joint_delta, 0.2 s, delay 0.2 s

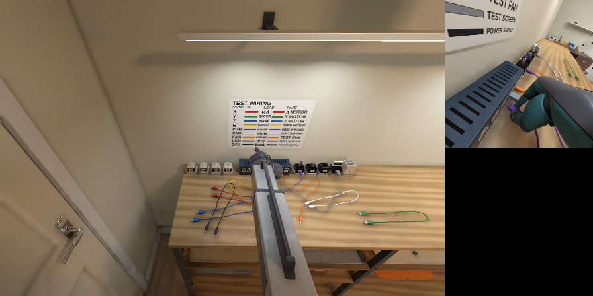R joints 20 78 145 -39 -62 104, 673 -336 897, 31 -6 -95, -23 -97 -1, 0, tips 17 38 122, 16 61 122, 7 33 70, -8 29 64, -17 31 57. Torso joints 714. Base. Camera 35 145 1704, 74 -23 -64, -30 -95 0

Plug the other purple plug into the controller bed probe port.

R500498492500502501500t501510497i501491498m500500500r500500499l501500500 B500500500
